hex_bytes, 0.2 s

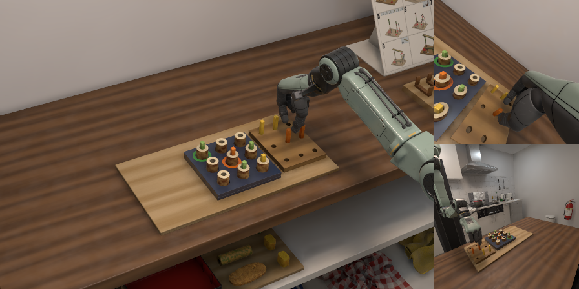R 217 1084 1439, 0 100 0, -48 0 88, 12, tips 19 34 149, 21 78 150, 8 52 90, -13 48 79. Camera 1174, 2 63 78, 100 -3 0

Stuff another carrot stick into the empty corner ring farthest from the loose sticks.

7FE7FF827800800800EEA80082B8008057C17FE800800800800800800
